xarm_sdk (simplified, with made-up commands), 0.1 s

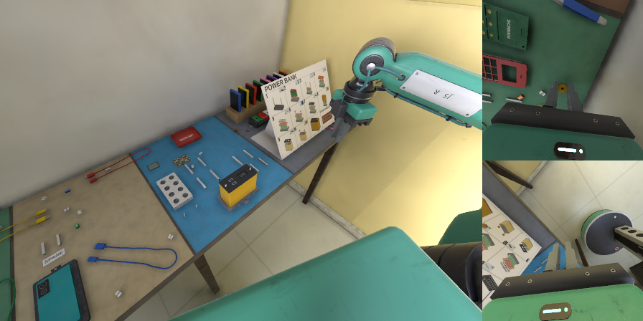R 438 -435 213, 0 0 -100, -99 14 0, 11. L 530 797 41, 0 0 -100, 90 43 0, 18. Base. Camera 130 -25 559, 65 -23 -73, -33 -94 0
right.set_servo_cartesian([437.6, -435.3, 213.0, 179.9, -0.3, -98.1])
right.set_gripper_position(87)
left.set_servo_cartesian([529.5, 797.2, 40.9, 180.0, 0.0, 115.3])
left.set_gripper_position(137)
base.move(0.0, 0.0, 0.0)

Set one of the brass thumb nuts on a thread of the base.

right.set_servo_cartesian([437.1, -435.6, 213.2, 179.9, -0.2, -98.1])
left.set_servo_cartesian([526.0, 776.7, 81.1, 180.0, 0.1, 117.8])
left.set_gripper_position(1)
base.move(-0.1, 0.1, 0.0)
